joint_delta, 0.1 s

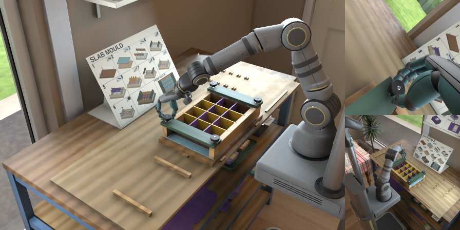R joints 0 22 34 103 -45 28 46, 508 237 116, 1 0 -100, 96 29 1, 20, tips 7 22 104, 22 53 105, 6 55 105. Torso joints 541. Base. Camera -196 1109 879, 51 -65 -56, -79 -61 -1

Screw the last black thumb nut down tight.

R423501444484451560647485t512530488i496485494m499485494 B500500500
